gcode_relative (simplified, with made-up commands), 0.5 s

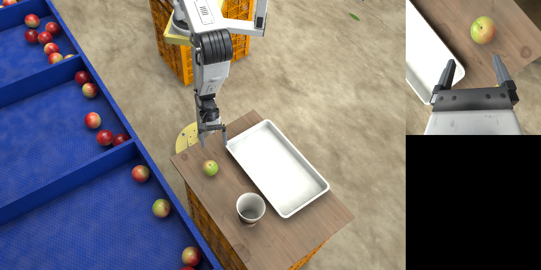R 382 129 78, 56 26 -79, 18 -97 -19, 68. Camera 1019 265 1151, -52 -14 -84, -22 98 -3

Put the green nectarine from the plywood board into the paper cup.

G91 G1 X18.9 Y-5.4 Z-8.2 A0.0 B0.0 C-2.0 S68.0
